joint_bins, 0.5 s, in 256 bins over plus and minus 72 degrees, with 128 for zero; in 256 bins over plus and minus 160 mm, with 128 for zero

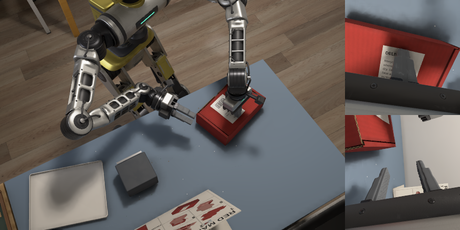R joints 84 57 -123 139 -26 -72 19, 442 -150 125, 95 23 -20, 19 5 98, 50. L joints 106 0 -122 62 112 -65 53, 556 -6 89, 18 -1 -98, -6 -100 0, 0. Torso joints 354. Base. Camera 792 -608 1235, -33 34 -88, 76 65 -4

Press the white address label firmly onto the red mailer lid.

128 128 128 128 128 128 128 116 129 128 128 129 128 128 128 0 128 128 128 128
